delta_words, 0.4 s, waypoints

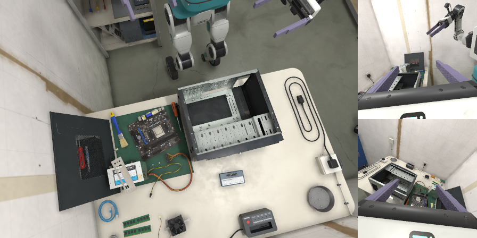R -83 539 466, 34 50 -80, -86 -17 -47, 128. L 311 649 518, -90 7 -44, -44 1 90, 128. Base. Camera 1802, -1 97 22, 100 1 0

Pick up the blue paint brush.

R left 1 L left 1 near 1 tipaway 0 B525498403
